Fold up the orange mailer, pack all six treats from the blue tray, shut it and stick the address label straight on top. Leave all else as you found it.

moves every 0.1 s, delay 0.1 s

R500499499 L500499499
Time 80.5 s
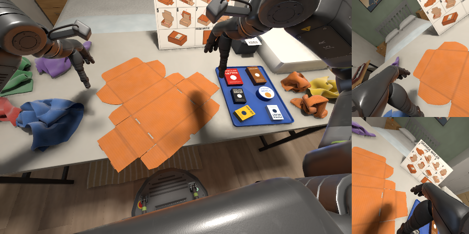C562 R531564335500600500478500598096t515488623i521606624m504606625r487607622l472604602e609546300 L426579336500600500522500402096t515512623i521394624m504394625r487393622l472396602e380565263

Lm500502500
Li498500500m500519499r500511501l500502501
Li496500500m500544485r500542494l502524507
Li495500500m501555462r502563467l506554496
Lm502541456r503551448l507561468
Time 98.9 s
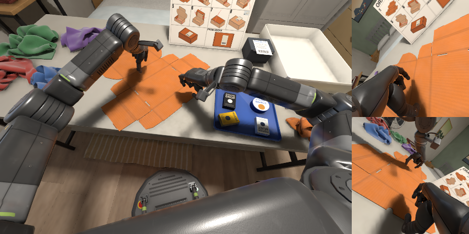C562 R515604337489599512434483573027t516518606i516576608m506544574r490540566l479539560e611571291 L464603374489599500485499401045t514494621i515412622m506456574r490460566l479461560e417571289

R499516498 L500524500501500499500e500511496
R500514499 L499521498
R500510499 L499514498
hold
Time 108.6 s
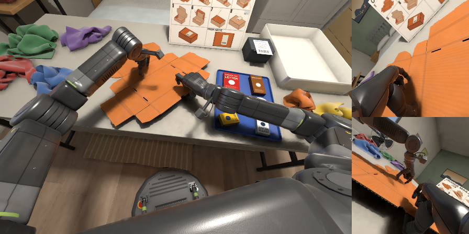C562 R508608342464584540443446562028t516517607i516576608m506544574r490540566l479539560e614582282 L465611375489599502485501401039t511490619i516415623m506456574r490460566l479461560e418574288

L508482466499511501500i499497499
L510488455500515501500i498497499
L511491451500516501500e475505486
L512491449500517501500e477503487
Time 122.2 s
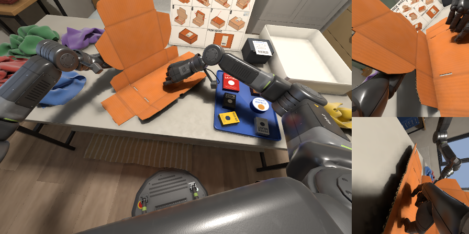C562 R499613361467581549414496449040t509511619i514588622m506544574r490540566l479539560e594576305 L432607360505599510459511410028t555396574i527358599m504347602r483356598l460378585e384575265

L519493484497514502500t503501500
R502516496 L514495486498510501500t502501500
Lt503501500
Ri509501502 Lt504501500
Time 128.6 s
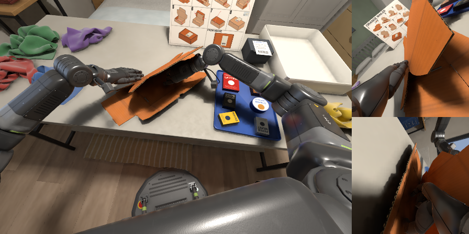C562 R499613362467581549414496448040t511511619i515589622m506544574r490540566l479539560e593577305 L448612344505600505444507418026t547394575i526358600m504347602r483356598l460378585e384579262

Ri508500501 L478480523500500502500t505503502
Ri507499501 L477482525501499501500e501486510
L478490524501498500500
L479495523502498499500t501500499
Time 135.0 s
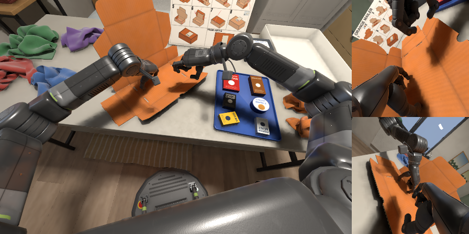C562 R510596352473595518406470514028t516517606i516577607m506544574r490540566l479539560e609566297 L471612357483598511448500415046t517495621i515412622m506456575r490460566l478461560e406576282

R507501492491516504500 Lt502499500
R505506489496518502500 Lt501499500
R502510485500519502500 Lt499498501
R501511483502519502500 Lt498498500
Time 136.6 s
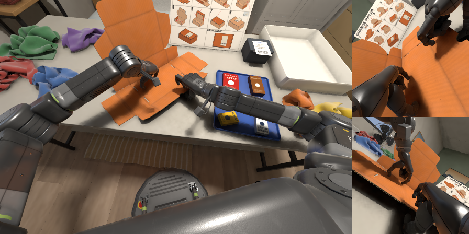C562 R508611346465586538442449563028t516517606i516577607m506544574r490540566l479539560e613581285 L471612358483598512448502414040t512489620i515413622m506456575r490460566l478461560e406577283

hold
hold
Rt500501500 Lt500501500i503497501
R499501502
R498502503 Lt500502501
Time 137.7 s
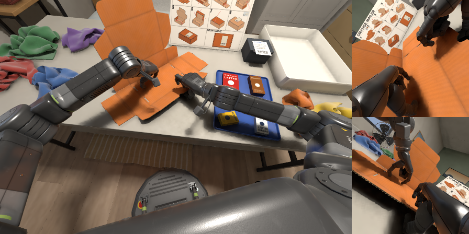C562 R508611346465586538442449563027t516518606i516577607m506544574r490540566l479539560e612582285 L471612358484598513448503414038t512488619i515414622m506456575r490460566l478461560e405577283

R497484504509500508500 Li502494501
R494475507512500512500 Lt500505500
R489473511513500512500e494517494 Li502493500
R484475517510500509500t500501500
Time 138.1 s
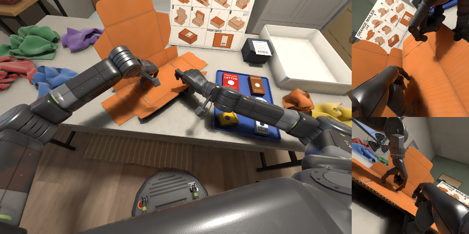C562 R506604348456576548448435556029t516516607i516577607m506544574r490540566l479539560e612585282 L471612358484598513448503414039t512489619i515414622m506456575r490460566l478461560e405577283

R479480522 Li502492500
R476488526500500500500t500502499 L497516498
R473496528497500497500 Li502492501
R474505528495500495500t500503498 Lt498503501
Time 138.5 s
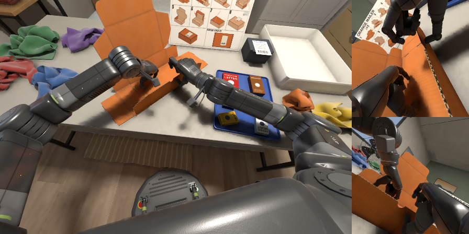C562 R498597357452571552452430552029t516516607i516577607m506544574r490540566l479539560e606588288 L471612358484598513448503414039t511489619i515413622m506456575r490460566l478461560e405577282

R476514526494500494500 Lt499503501i502492501
R482517520493500493500
R490515511493500493500
R496511505495500495500 Li502492501
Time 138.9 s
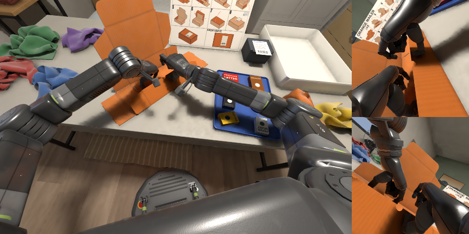C562 R491602365458578546447437557027t516519606i516577607m506544574r490540566l479539560e596586299 L471612358484598513448503414039t511488619i515413622m506456575r490460566l478461560e405577282

R497513504
R498514504t500498501 Li503493501
Lt500505500
Rt501496502
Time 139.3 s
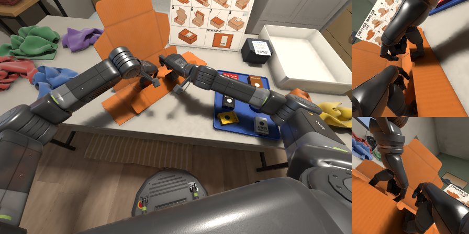C562 R490603366461581543444442559024t515521605i516577607m506544574r490540566l479539560e595584302 L471613358483598514449503414039t510488619i514411622m506456575r490460566l478461560e405577283

R498511504t501495502
Rt501494502
Rt501493502 Li504494500
hold
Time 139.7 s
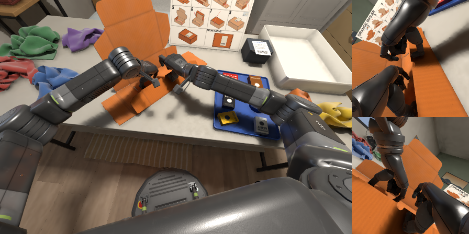C562 R490603366461582543444442559024t515521605i516577607m506544574r490540566l479539560e595584302 L471613358484598514448504414041t510489619i514411622m506456575r490460566l478461560e405577283

Rt502492502 Lt501502500
Rt502492502
Rt502491502 Lt501502500i504495501
R498515503 Lt502502500
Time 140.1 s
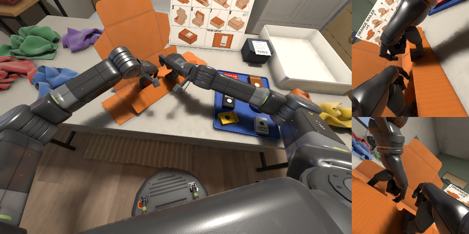C562 R490603366461581543444442559025t515520606i516577607m506544574r490540566l479539560e594584302 L471613358484598514449503414041t510490618i515411622m506456575r490460566l478461560e405577283

R498517504t502491502
Rt502490501 Lt503502500
R499515503
Lt503502500i503496502
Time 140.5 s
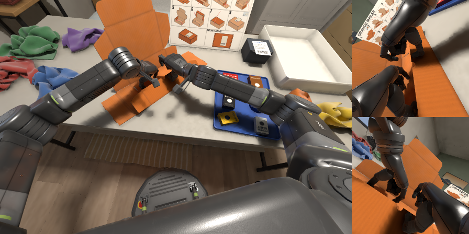C562 R490604367461581543444442559025t515520607i516577607m506544574r490540566l479539560e594584302 L471613358484598514448504414041t511490618i515411622m506456575r490460566l478461560e405577283

Rt503489501 Lt503502500
Rt503488501 Lt503502501
Lt503502500
Rt503488500
Rt503487500 Li503496501
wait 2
Rt503487499
Rt503486499 Lt500500501
Li503497500
Lt499500500
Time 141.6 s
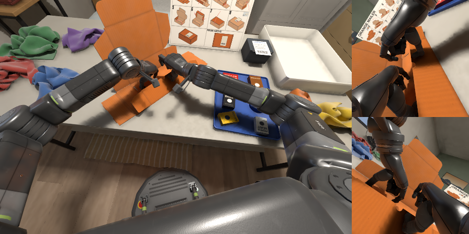C562 R490603367461581543444442559027t516519607i516577607m506544574r490540566l479539560e594584302 L471613358484598514448504415043t514492618i515411623m506456575r490460566l478461560e405578283

Rt504487498 Lt498501500
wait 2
Rt503488497
Rt503489497 Li504498501
hold
Rt504490497
Rt504491497 Li504499502
Rt504492497
R499516502
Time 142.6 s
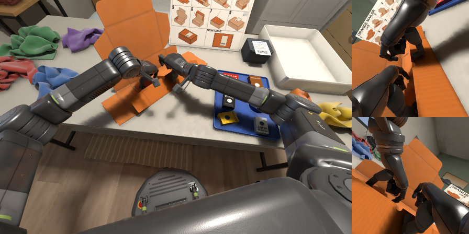C562 R490603367461582543444442559028t516517607i516577607m506544574r490540566l479539560e594583302 L471613358484598514449503414043t514492618i515411622m506456575r490460566l478461560e405577283

Rt503492497
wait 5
Rt503491498
hold
hold
Li504499501
hold
hold
Rt503491499
hold
Lt499500500
hold
hold
hold
Rt502491499 Li504500501
hold
hold
Li504500502
hold
hold
Lt501501502
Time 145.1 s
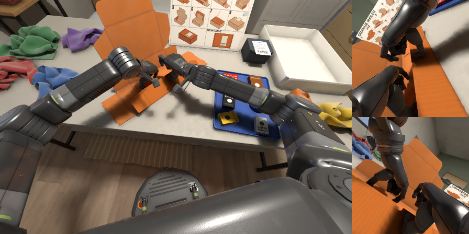C562 R490604367461582543444442559028t516517606i516577607m506544574r490540566l479539560e594584302 L471613358484598514449504414043t513492618i515412622m506456575r490460566l478461560e405577283

hold
Rt503491499 Lt502500501i504500501
Lt501500501
Lt502499500i503500501
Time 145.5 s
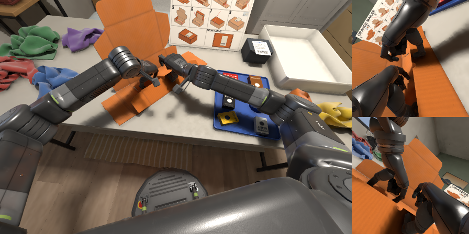C562 R490604367461582543444442559028t516517606i516577607m506544574r490540566l479539560e594584302 L471612358483598513449503414043t513492619i515412622m506456575r490460566l478461560e405577283

hold
Lt501499500
hold
hold
Lt501499500
Lt500499500
Li503501500
Lt499498500
Rt503491500 Li503502500
Lt498498500
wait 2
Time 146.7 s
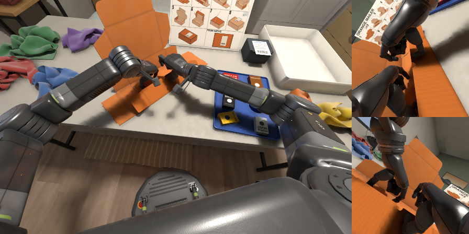C562 R490604367461582543444442559028t516518607i516577607m506544574r490540566l479539560e594584302 L471612358483598513449502414043t513491619i515411622m506456575r490460566l478461560e406577283

Li503503502
Li503503502
Li503503502
hold
Li503503501
hold
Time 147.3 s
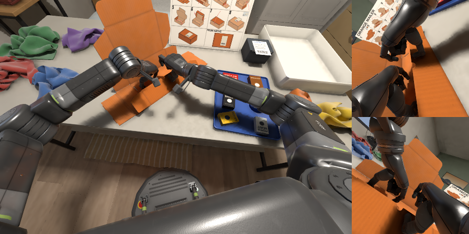C562 R490604367461582543444442559028t516518607i516577607m506544574r490540566l479539560e594584302 L471612358483598513449503414041t511490619i515412622m506456575r490460566l478461560e405577283

hold
R501505501501500502500
R504495498502500504500
R510488491503500504500e516499489 L498516499t499499500
R517485483503500503500t501496499 Lt500499500
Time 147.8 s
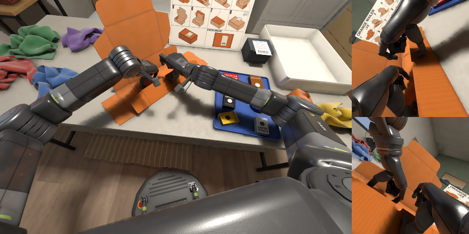C562 R491601365459580544446440558034t518511608i516577607m506544574r490540566l479539560e596584300 L471612358484598513449503414041t511490619i515412622m506456575r490460566l478461560e406577282

R520489480501500501500 Lt499499500
R520496480498500499500t499498498 Li503502502
R519501482496500496500 Lt500499500
R519501486494499494500t498505498 Lt499499500
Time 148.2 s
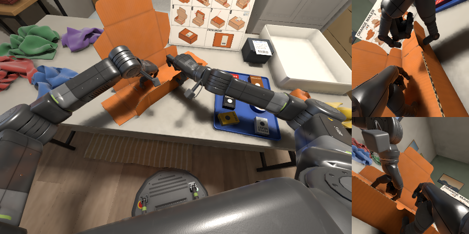C562 R499597357459579544446439558035t518510608i516577607m506544574r490540566l479539560e604581294 L471612358484598513448503414041t511490619i515413622m506456575r490460566l478461560e406577282

R522493495492496492500t499507498 Lt500499499
R525483502491492491500t499506498 Li503501501
R523476507492489491500t499503499
R518473507493488492500 Lt503504502i503500501
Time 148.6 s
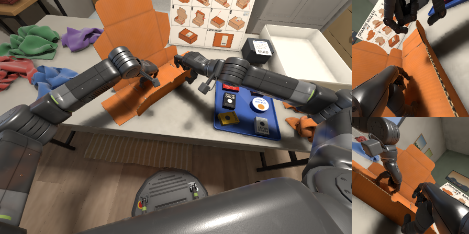C562 R509594354465588533435452559028t517517607i516577607m506544574r490540566l479539560e612568293 L471612358484598514448504415039t511489618i515414622m506456575r490460566l478461560e405577282

R510479504495491495500 Lt504505503
R504490502497495498500 Lt502505503i503499501
Lt504506502
Lt504507501
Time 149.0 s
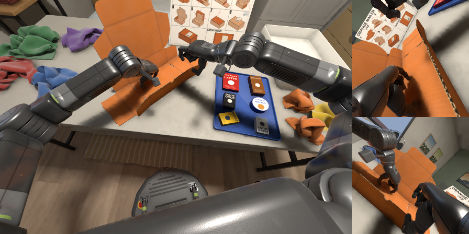C562 R513587355467591525427459554028t516517606i516577607m506544574r490540566l479539560e614557293 L471612358483598513448503414039t511489620i515414622m506456575r490460566l478461560e406577282

Lt505508501i503497501
Lt505509501
Lt505508501i502496501
R498500499 Lt505508500
R498500498 Li502495501
Lt506508500
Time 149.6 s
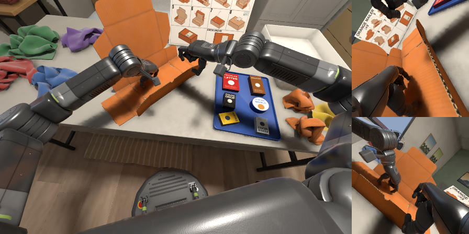C562 R513587355467591525427459554028t516517606i516577607m506544574r490540566l479539560e614557293 L471612358483598513448502414039t512489620i516414622m506456575r490460566l478461560e406577283

Lt505506500
Lt504505500i501494501
Lt503504500
Rt499495504i499504504 L498509497i501494500
Rt499490511i499510513 L497488497t502502499
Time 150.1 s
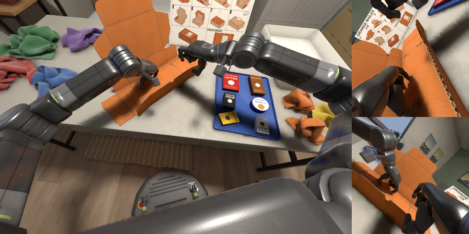C562 R512587355467591525427459554028t516517606i516577607m506544574r490540566l479539560e614557293 L471612358483598513448503415042t513492619i515413622m506456575r490460566l478461560e406577282

Rt499490513i499510514 L498466498t501501499i502495500
Rt500494509 L499445500t500500501i500499500
R500498497t500498504 L499442497t500500502i499503500
R501498496499501499500t499500501 L498445495500501500500e499470508
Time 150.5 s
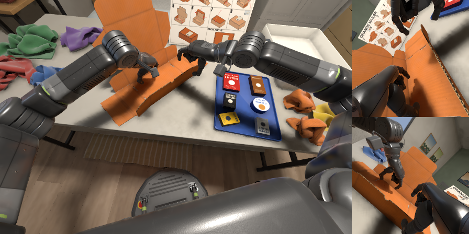C562 R513587354467591524427459555044t515507619i515588621m506544574r490540566l479539560e615557292 L471601356483598510448500414046t515494619i517408622m506456575r490460566l478461560e406571283

R504498494497502497500t500501500 L493457490500503500500t498500501i499503500
R510495487493504492500t500499500 L483475479499508500500t498501501
R515493481490505487500t500498501 L475493468499512499500
R517490478489506485500 L472500463499513499500
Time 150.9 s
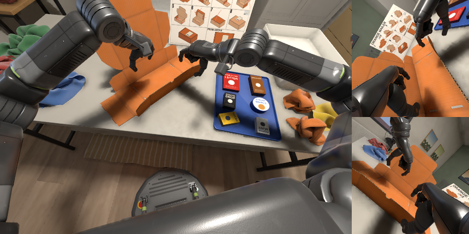C562 R515586352472594521427465558044t515507620i515588622m506544574r490540566l479539560e615556292 L468583352483598511444500417045t514494621i515411622m506456575r490460566l478461560e402562284

R515492480490505487500 L476500468499511499500
R510495488494503493500 L487500482499507500500
hold
hold
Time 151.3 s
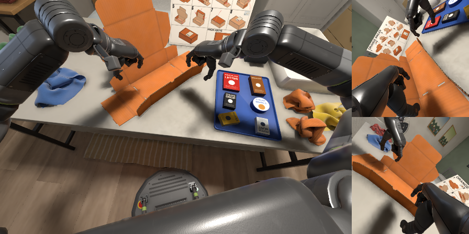C562 R521583345489599510427485566046t515505622i515588622m506544574r490540566l479539560e616551292 L460583341486598513433500426046t513495622i515412622m506456575r490460566l478461560e391564275

hold
hold
Rt499500500 L499499498
hold
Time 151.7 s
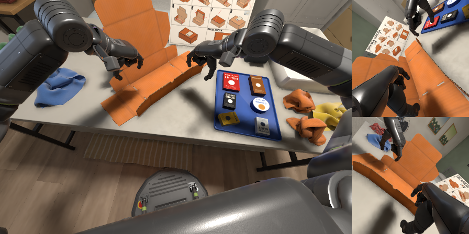C562 R522584344489599509427486567045t515505622i515588622m506544574r490540566l479539560e616551292 L459583341485598513432499427046t513494622i515412622m506456575r490460566l478461560e391564275

R499499498
hold
hold
hold
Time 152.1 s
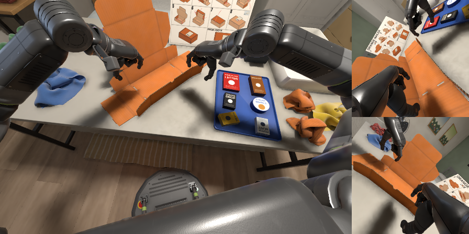C562 R522583344489599509427486567045t514505622i515588622m506544574r490540566l479539560e616551292 L459583341485598513432499427046t513494622i515412622m506456575r490460566l478461560e391564275

B500498501
R500499499 B500491507
B500480516
B500469525
B501458533
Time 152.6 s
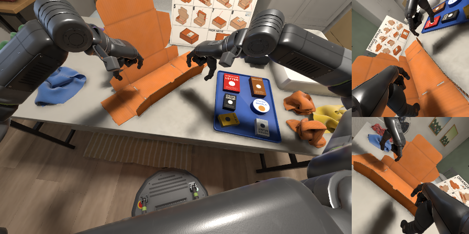C562 R522583344490599510427486567045t514505622i515588622m506544574r490540566l479539560e617551292 L460583341486598513432500427046t513494622i515412622m506456575r490460566l478461560e392564275

B501449540
B502443546
B502439549
B502438549
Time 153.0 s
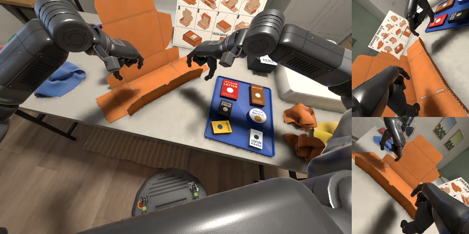C562 R522583344489599509427486567045t514505622i515588622m506544574r490540566l479539560e616551292 L460583341485598513432499427046t513494622i515412622m506456575r490460566l478461560e391564275

B502439548
B502443545
B501451539
B500458534
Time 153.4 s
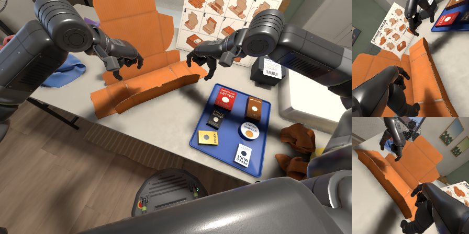C562 R522584344489599509427486567045t514505622i515588622m506544574r490540566l479539560e615551292 L459583341485598513432499427046t513494622i515412622m506456575r490460566l478461560e390564275

B500469526
B500480516
B500491506
hold
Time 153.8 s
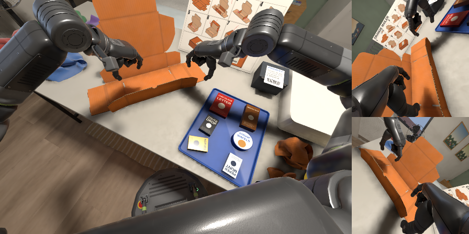C562 R521584344489599509427486567045t514505622i515588622m506544574r490540566l479539560e614551292 L459583341485598513432499427046t513494622i515412622m506456575r490460566l478461560e389564275

hold
hold
hold
hold
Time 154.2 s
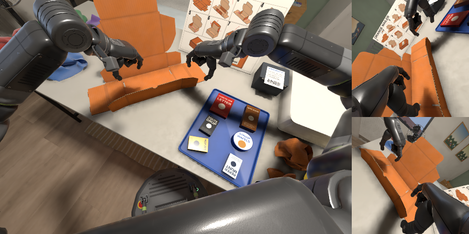C562 R522583344489599509427486566045t514505622i515588622m506544574r490540566l479539560e616551292 L459583341486598513432499427046t513494622i515412622m506456575r490460566l478461560e391564275

hold
hold
R492510508 L500505518501506500500
R485522517500500499500 L500513535501512500500
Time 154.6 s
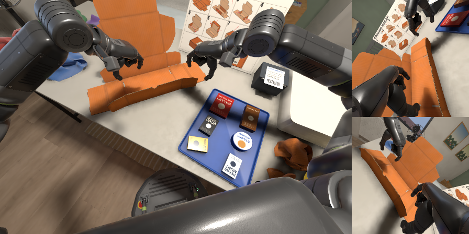C562 R522583344489599509427486567045t514505622i515588622m506544574r490540566l479539560e616551292 L459583341485598513432499427046t513494622i515412622m506456575r490460566l478461560e391564275

R485532520498500497500 L498527537501511500500
R489534515496500495500 L495536528501506499500
R494536509494500493500 L493543519
R497535505494500493500 L494544514501501500500
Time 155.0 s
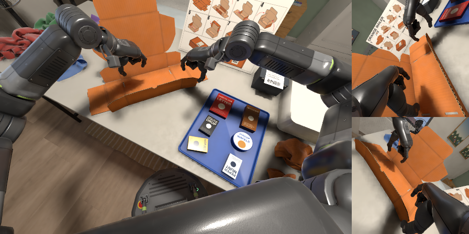C562 R517595351493600506426491567045t514505622i515588622m506544574r490540566l479539560e609556298 L459593354487598515423500436046t513495622i515412622m506456575r490460566l478461560e395568278

R500523502496500495500 L496538508
L497531504
R500499499 L498526501
L499524499
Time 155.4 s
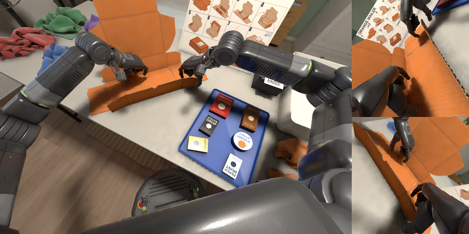C562 R517605352500600500426500567045t514505622i515588622m506544574r490540566l479539560e605559301 L457609359487598516422500437046t513495622i515412622m506456575r490460566l478461560e398575276

L500515499
Lt501499500
Lt501499500
Lt501498500
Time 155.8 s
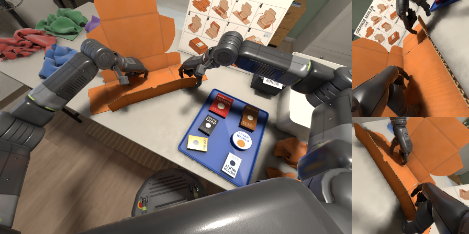C562 R517605353500600500426500567045t514505622i515588622m506544574r490540566l479539560e605559303 L457612360487598517423500437046t512496621i514412622m506456575r490460566l478461560e398577278

hold
Li502499500
Lt502497499
R500499503 Lt502496499
Li502500501
hold
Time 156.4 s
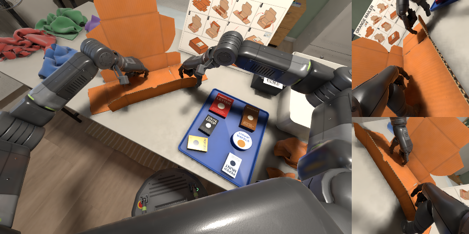C562 R517605353500600500426500567045t514505622i515588622m506544574r490540566l479539560e605559302 L457612360487598517423500437047t512496621i515412621m506456575r490460566l478461560e398577277

Lt501495499
Lt500494499
Lt499493499
R496501507500499500500 Lt499493499
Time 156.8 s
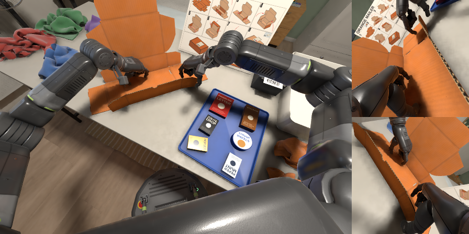C562 R517605354500600500426500567045t514505622i515588622m506544574r490540566l479539560e605559303 L457612360488598517423501437044t512493620i515412622m506456575r490460566l478461560e398578277

R489504520500496500500e485500512 Li501501501
R482506531500492500500e476501518 Lt500495499
R477503531500486500500 Lt501497500i502500502
R473500524500482500500
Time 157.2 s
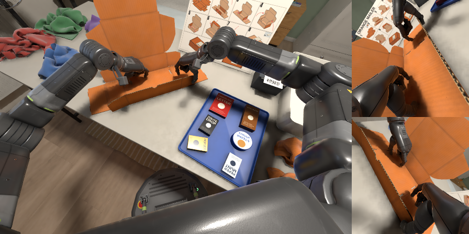C562 R513607360500600500422500563046t514505622i515588622m506544574r490540566l479539560e600559307 L457612360488598518422502437039t510488619i515413622m506456575r490460566l478461560e398578277

R469499516501480500500t500501500 Lt501500500
R465499507501480500500 L498514498
R462499497500480500500 Lt501501500i502498501
R462499487500480500500
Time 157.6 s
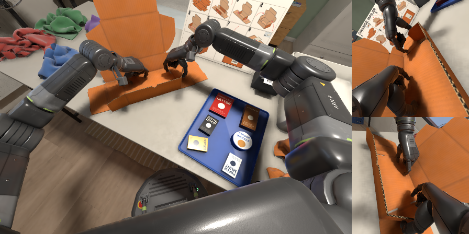C562 R499607367500600500407500537046t514505622i515588622m506544574r490540566l479539560e586561314 L457612360489598519422504437038t510488619i515413622m506456575r490460566l478461560e398578276

R465499477500481500500t500502499 Lt501502501
R470499468500482500500t500502499e486501504 Lt501501501i502497501
R479500461500484500500t499502499e496500501 Lt501502501
R488500463500487500500
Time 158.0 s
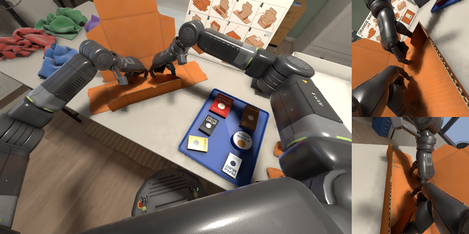C562 R486606357500600500401500511045t513506621i515588622m506544574r490540566l479539560e576562317 L458612360489598518422503437038t511488619i515413622m506456575r490460566l478461560e398578276

R495500477500493500500 Lt500503501i501496501
Rt500502499
Rt499502499 Lt500504500i501496500
R503499508499503500500t499502499 Lt500505500
